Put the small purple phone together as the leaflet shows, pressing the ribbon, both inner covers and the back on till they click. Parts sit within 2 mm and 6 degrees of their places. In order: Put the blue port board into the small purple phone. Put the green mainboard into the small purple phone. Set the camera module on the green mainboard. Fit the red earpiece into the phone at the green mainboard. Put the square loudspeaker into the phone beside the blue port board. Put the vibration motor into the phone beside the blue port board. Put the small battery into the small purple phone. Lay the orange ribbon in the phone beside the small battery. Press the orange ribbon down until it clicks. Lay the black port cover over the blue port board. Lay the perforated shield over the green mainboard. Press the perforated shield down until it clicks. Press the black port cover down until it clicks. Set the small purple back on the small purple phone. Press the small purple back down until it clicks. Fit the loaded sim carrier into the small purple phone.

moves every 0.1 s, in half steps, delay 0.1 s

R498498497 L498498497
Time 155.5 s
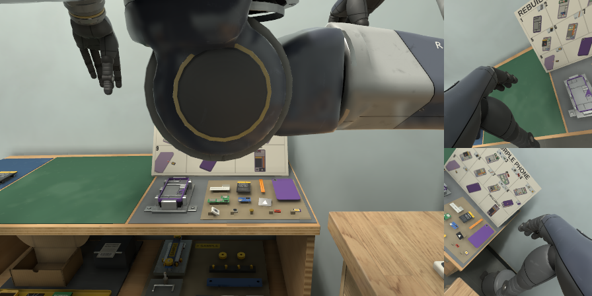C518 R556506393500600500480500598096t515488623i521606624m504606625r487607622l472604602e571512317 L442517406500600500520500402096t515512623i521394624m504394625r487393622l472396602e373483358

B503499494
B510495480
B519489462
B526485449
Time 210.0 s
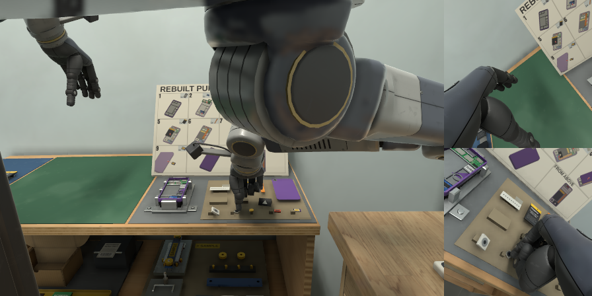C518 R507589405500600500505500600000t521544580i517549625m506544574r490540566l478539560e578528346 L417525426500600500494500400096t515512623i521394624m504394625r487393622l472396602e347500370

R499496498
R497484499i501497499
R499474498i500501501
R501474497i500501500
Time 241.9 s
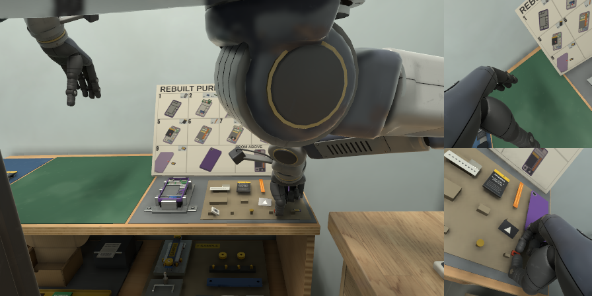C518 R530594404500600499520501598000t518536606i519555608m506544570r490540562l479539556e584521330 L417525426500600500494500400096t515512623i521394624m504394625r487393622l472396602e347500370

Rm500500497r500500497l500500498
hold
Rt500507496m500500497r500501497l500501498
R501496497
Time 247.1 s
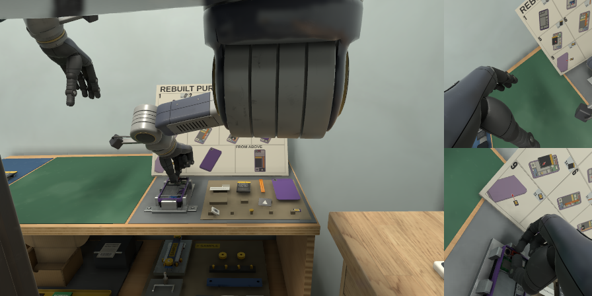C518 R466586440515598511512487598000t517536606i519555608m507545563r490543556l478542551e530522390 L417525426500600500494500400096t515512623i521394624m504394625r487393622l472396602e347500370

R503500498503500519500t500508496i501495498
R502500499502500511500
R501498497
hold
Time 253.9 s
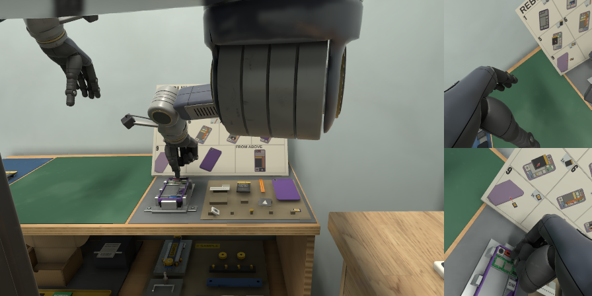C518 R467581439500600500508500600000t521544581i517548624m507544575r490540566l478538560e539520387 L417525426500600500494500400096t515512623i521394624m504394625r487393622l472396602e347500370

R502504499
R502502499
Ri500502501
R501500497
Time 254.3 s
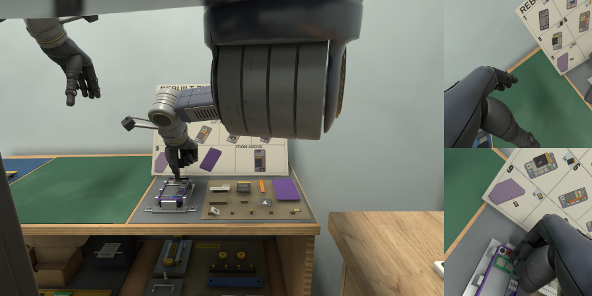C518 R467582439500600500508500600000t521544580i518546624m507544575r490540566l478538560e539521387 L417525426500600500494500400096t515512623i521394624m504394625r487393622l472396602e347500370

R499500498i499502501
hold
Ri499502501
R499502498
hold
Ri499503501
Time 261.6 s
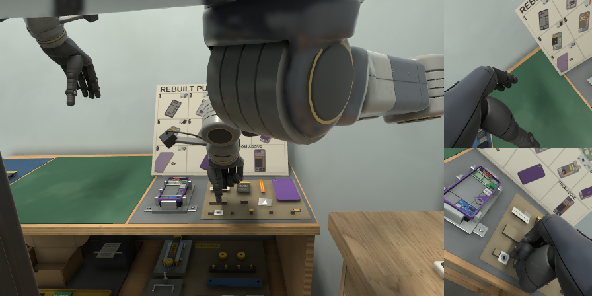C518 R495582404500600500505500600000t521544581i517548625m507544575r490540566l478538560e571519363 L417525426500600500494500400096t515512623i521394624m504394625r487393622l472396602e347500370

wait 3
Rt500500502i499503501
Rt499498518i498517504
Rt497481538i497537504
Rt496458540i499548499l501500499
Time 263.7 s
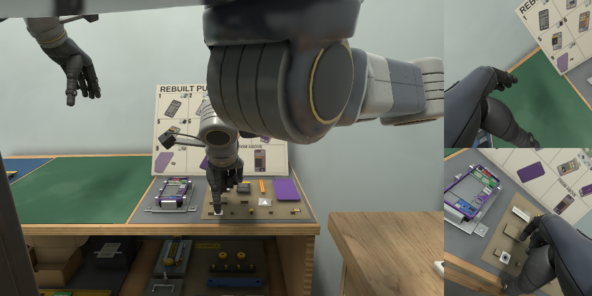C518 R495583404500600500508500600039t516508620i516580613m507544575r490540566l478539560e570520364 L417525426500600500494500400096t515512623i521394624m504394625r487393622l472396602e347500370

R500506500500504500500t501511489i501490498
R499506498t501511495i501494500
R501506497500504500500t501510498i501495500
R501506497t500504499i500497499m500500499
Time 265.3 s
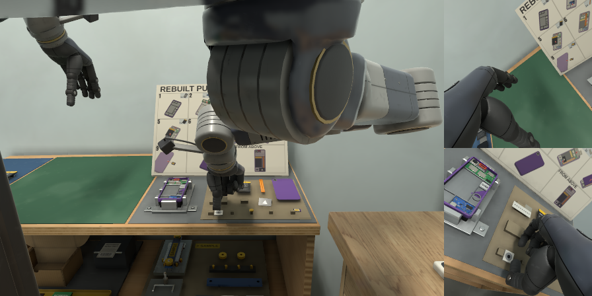C518 R495587404500600499515501599012t517528606i518566608m506544574r490540566l479539560e568524365 L417525426500600500494500400096t515512623i521394624m504394625r487393622l472396602e347500370

R502522499
R502520499
R501516497e497502502
R501512497
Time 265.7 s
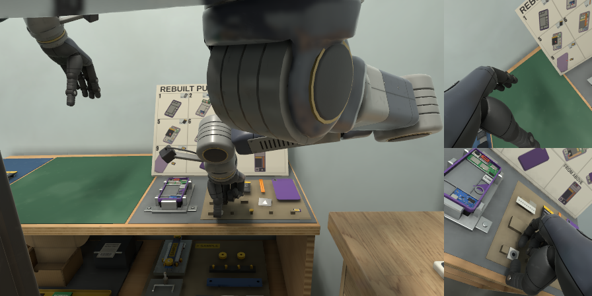C518 R495592404500600499515501599012t517528606i518566608m506544574r490540566l479539560e568526364 L417525426500600500494500400096t515512623i521394624m504394625r487393622l472396602e347500370

R499508498
R499504498
hold
hold
Rt500504500i500496500
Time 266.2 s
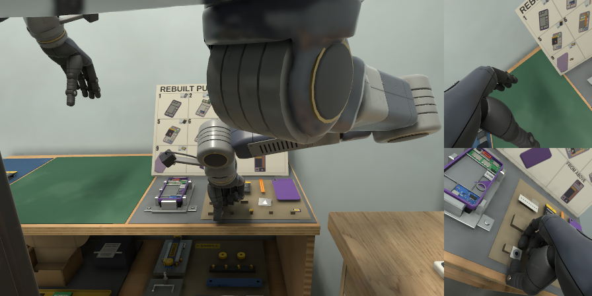C518 R495593404500600499515501599012t517528606i518566608m506544574r490540566l479539560e568527364 L417525426500600500494500400096t515512623i521394624m504394625r487393622l472396602e347500370

Rt500502499i500498499r500500499
Rt500504498i500496498m500500498r500500498l500500498
Rt500501500i500499500m499500500r499500500l500499500
Rt500501500i500497500m500500499r499500500l501500500
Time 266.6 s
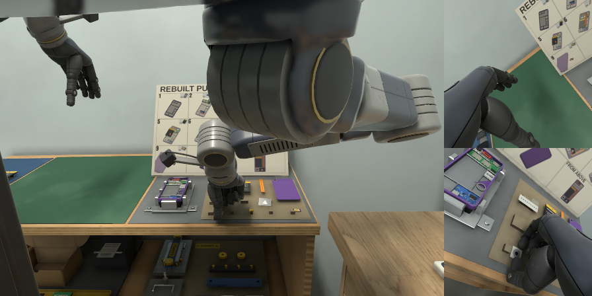C518 R495593404500600499515501599007t517531605i518563607m506544573r490540565l479539559e568526364 L417525426500600500494500400096t515512623i521394624m504394625r487393622l472396602e347500370

Rt501503499i501495499m500500498r500501498l500500498
Rt501505498i501493497m500500497r501500497l501500497
R501500497m500500497l501500497
Rt500507497i501493497m500500497r500500497l501501498
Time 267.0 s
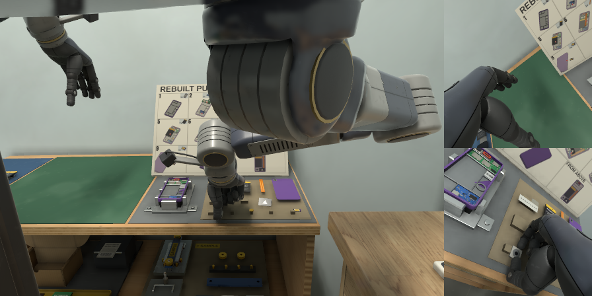C518 R495593404500600499515501599006t518531606i518562608m506544571r490540563l479539557e568526364 L417525426500600500494500400096t515512623i521394624m504394625r487393622l472396602e347500370

Rm500500497l501501498
Rm500500497r500500497l500500498
Rm500500497r500500497l500500498
hold
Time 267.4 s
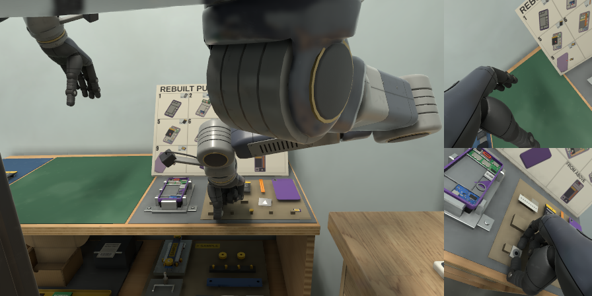C518 R495593404500600499515501599006t518531606i518562608m506544567r490540560l479540554e568526364 L417525426500600500494500400096t515512623i521394624m504394625r487393622l472396602e347500370

R502496499m500500497r500501497l500501498
R502490499
R499484498
R499480498m500501499r499501499l500501499
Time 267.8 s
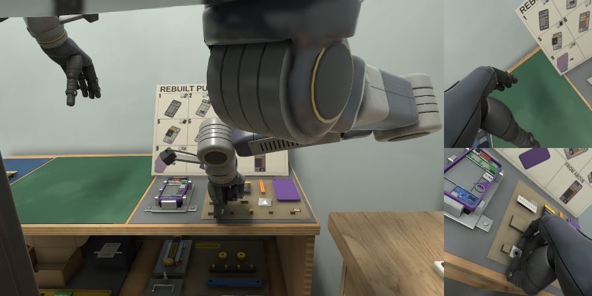C518 R495592404500600499515501599006t518531606i518562608m506544564r491541557l479541552e568526364 L417525426500600500494500400096t515512623i521394624m504394625r487393622l472396602e347500370

R501480497502498499500
R501480497
R501486497500500500500r500502499
R500492500
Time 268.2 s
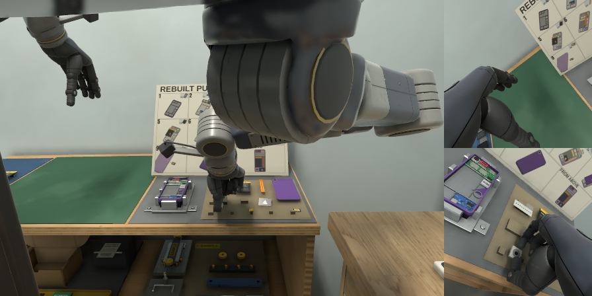C518 R495588404500600499514501599007t518531606i518562608m506545563r490542556l478542551e568524364 L417525426500600500494500400096t515512623i521394624m504394625r487393622l472396602e347500370

R500496500
hold
hold
R490488499499500498500
R477476505499498496500e478488532
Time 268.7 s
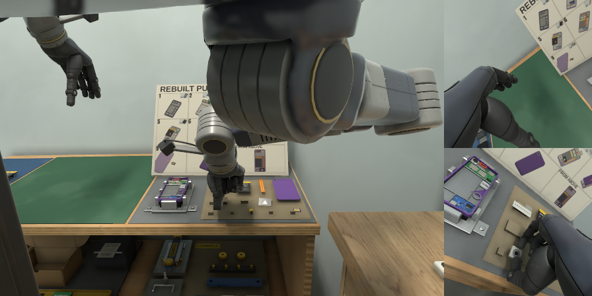C518 R495587404500600499514501599007t518531606i518562608m506545563r490543556l478542551e568524364 L417525426500600500494500400096t515512623i521394624m504394625r487393622l472396602e347500370

R460472512e457486548
R442472517499498496500
R427480520499496496500
R421492521499496496500e419504559
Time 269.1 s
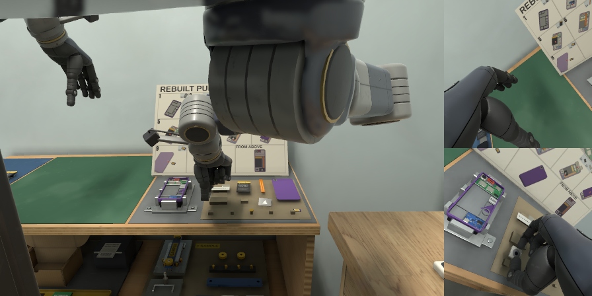C518 R487582407503600499513501599007t518531606i518562608m506545563r490543556l478542551e560522374 L417525426500600500494500400096t515512623i521394624m504394625r487393622l472396602e347500370

R419502523501496494500e411502554
R423506522501496494500e416504544
R438512515499498496500e431510529
R456514510499498496500e450508519
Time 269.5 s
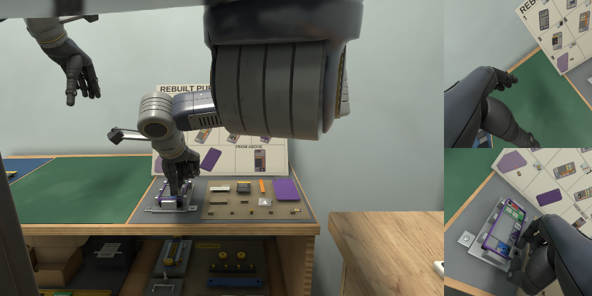C518 R469582412507600498510501599007t518531606i518562608m506545563r490543556l478542551e541523386 L417525426500600500494500400096t515512623i521394624m504394625r487393622l472396602e347500370

R477512505e471502510
R492506503e489504502
R500504500e497504499
R501506497
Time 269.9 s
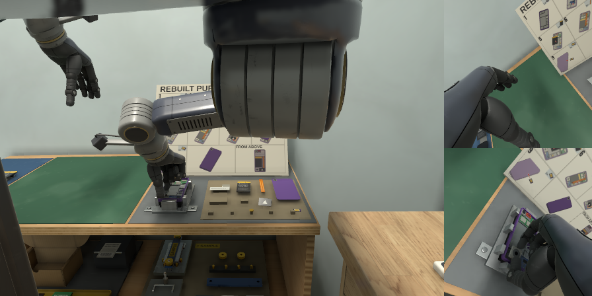C518 R462584414510600498509501600007t518531606i518562608m506545563r490543556l478542551e533524389 L417525426500600500494500400096t515512623i521394624m504394625r487393622l472396602e347500370

R501506497
R501506497
hold
R499500496
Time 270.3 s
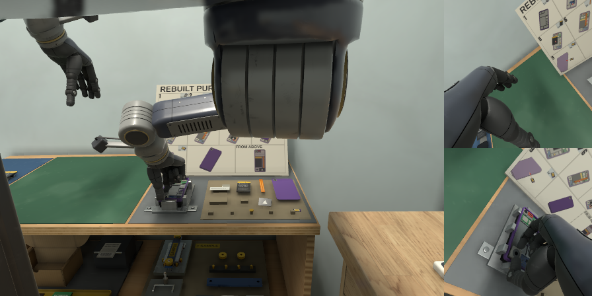C518 R462586414509600498509501600007t518531606i518562608m506545563r490543556l478542551e533525388 L417525426500600500494500400096t515512623i521394624m504394625r487393622l472396602e347500370

R497498495
R497500495498500501500
R501502497489500512500
R502502499481500522500
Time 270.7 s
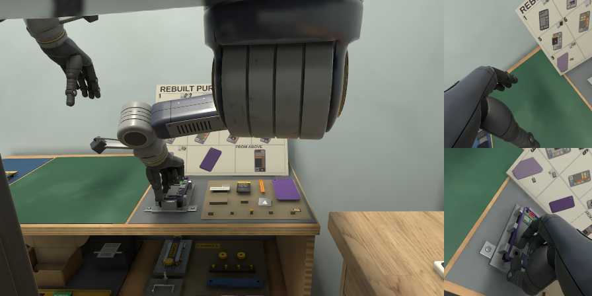C518 R462586414509600498509502600007t518532606i518562608m506545563r490543556l478542551e533525389 L417525426500600500494500400096t515512623i521394624m504394625r487393622l472396602e347500370

R502500499487500516500
R502498499
hold
hold
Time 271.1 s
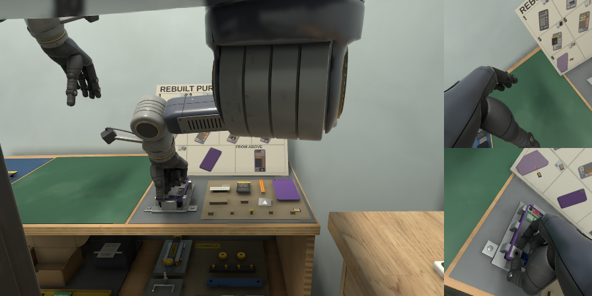C518 R462586413498599488509512599007t517532606i518562608m506545563r490543556l478542551e539527386 L417525426500600500494500400096t515512623i521394624m504394625r487393622l472396602e347500370

Rt500503498i501496498
Rt501500500i500499500
Rt500498500i500502500
Rt500497500i500503500
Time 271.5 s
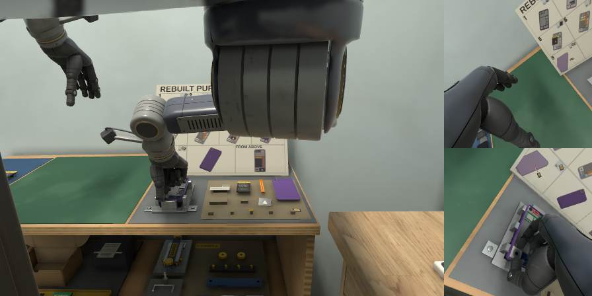C518 R462586413499599488509512599007t518531606i518562608m506545563r490543556l478542551e539527386 L417525426500600500494500400096t515512623i521394624m504394625r487393622l472396602e347500370

Rt500498500m500500501r500499501l500500501
Rm500499505r500498504l500500503
Rm500498507r500499503l500499503
Rm500499507r500498506l501498505
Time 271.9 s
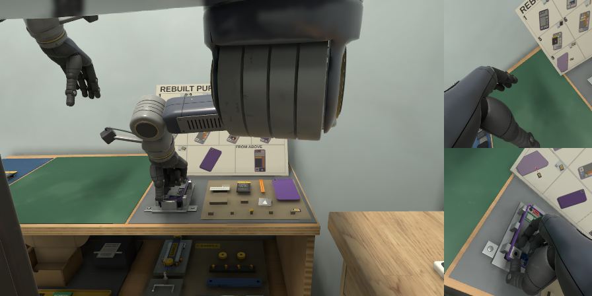C518 R461586413499599488509512599010t518529606i518565608m506544566r490542558l478541553e538527386 L417525426500600500494500400096t515512623i521394624m504394625r487393622l472396602e347500370

Rm500500506r500499504l500499503
Rr500500504l500500503
R501498497r500500502l500500502
R501494497m500500501r500500502
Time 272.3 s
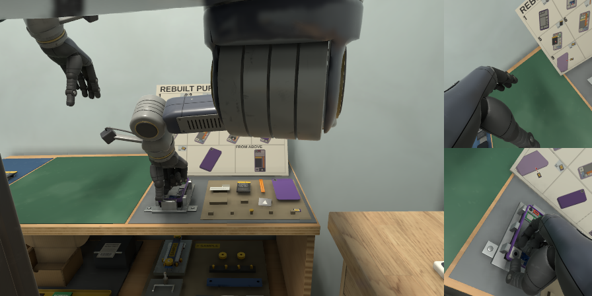C518 R461586413499599488509512599010t518529606i518565608m506543573r490541563l478540557e538527386 L417525426500600500494500400096t515512623i521394624m504394625r487393622l472396602e347500370

R503488498r500500502
R506482498503502501500r500500502l501500501
R518478498504502499500
R539476498506502498500e534482490
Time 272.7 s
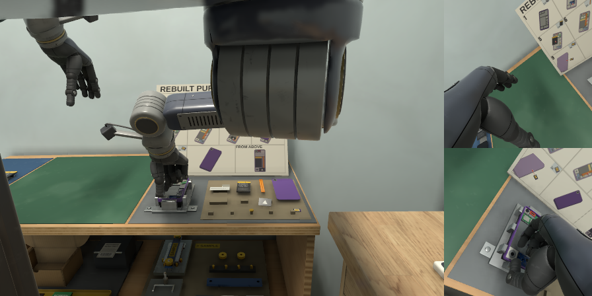C518 R462583413498599490509510599010t518529606i518565608m506543574r490541566l479540559e539527386 L417525426500600500494500400096t515512623i521394624m504394625r487393622l472396602e347500370

R563478501509504499500l500499501e557480477
R583486502509504499500e571486462
R583490502507504500500e574488456
R570494501506502498500
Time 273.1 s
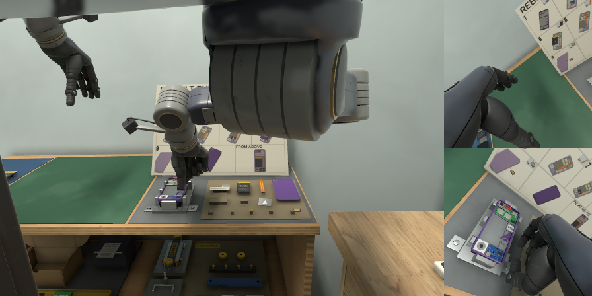C518 R477580414499600496512504599010t518529606i518565608m506543574r490541566l479539560e550523381 L417525426500600500494500400096t515512623i521394624m504394625r487393622l472396602e347500370

R549496498506502498500
R529498497504502499500
R513498498
R504498499502500499500
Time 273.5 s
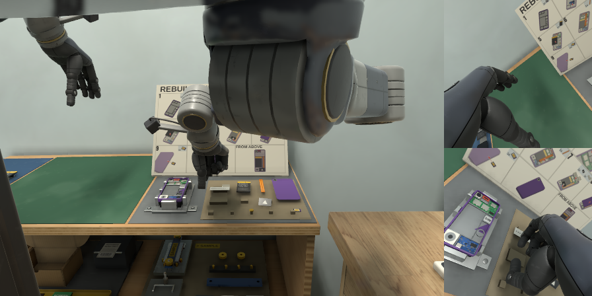C518 R487579415500600500513501599010t518529606i518565608m506543574r490541566l479539560e561522373 L417525426500600500494500400096t515512623i521394624m504394625r487393622l472396602e347500370

hold
hold
R513500491t500504500i500496500
R532502483t501507498i501493497m500500499r500500499l500500499
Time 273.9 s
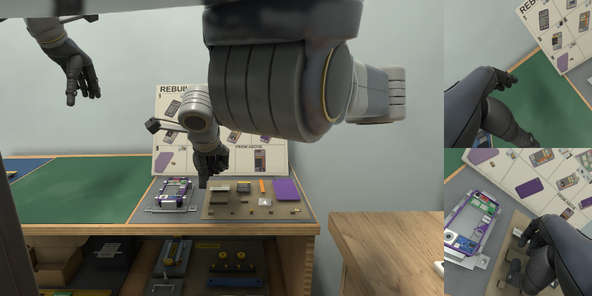C518 R487579415500600500513500599010t518529606i518565608m506543574r490541566l479539560e561522373 L417525426500600500494500400096t515512623i521394624m504394625r487393622l472396602e347500370

R551504476t500503500i500497500m500500501r500499500l501500500e545490456
R568506469t500506497i501493496m500500499r500500499l500500499e554486437
R578510465t501513493i502487493m500500497r500500497l501501498e558490421
R578516465498500501500t500499500i500499500m500501500r499500500l500501500e557490412
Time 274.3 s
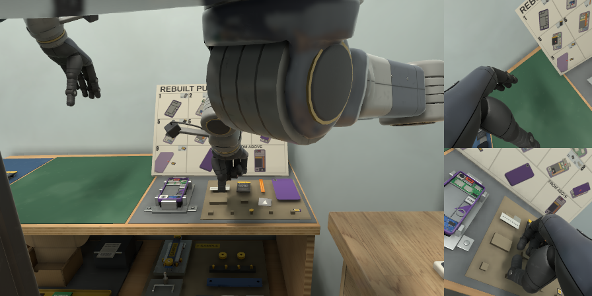C518 R500580409500600500514500599000t518536604i519557605m506543573r490540565l479539559e570520363 L417525426500600500494500400096t515512623i521394624m504394625r487393622l472396602e347500370

R565518471t499494503i498507504r500500501l500500501
R548518478i498508504m500500502r500500502
R529514486m500500501
R513508491m500500501
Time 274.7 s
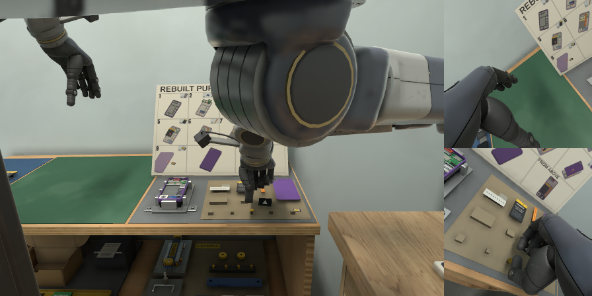C518 R513584404499600499514501599003t517534606i518560607m506544574r490540566l478539559e580519346 L417525426500600500494500400096t515512623i521394624m504394625r487393622l472396602e347500370

R505502497
hold
hold
R499508498
R499518498
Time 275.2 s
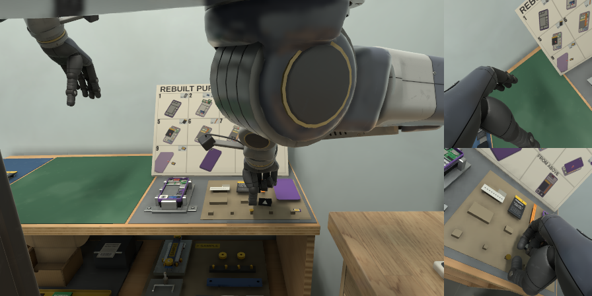C518 R514585403500600499513501599004t517533606i518561608m506544574r490540566l478539559e581519343 L417525426500600500494500400096t515512623i521394624m504394625r487393622l472396602e347500370

R499522498
R499520498
R501516497499500498500
R501512497e497502507
